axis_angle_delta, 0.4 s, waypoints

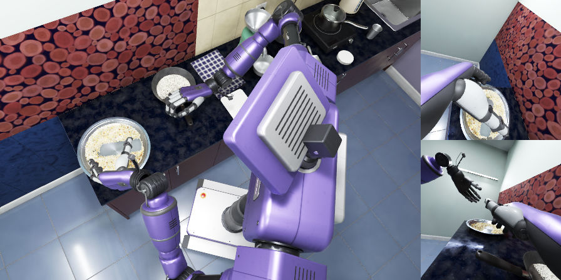R 516 -352 116, 25 67 -70, 75 31 58, 0, tips 113 167 139, 40 140 183, 9 148 195, -23 137 185, -55 121 159. L 753 -4 316, 47 -75 -46, -70 -64 33, 168, tips 26 19 216, 37 -182 218, 7 -183 219, -22 -184 213, -49 -181 180. Camera 319 353 1549, 1 -40 -92, -97 -22 9

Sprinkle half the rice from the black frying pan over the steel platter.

right position: -1.1 0.7 -1.1; rotation: -0.30 -0.34 0.89 6.8; index: 0.0 0.1 0.0; little: 0.0 0.0 0.0
left position: 0.0 0.0 0.0; rotation: 0.45 -0.72 -0.53 0.1; thumb: 0.0 0.0 0.0; index: 0.0 0.0 0.0
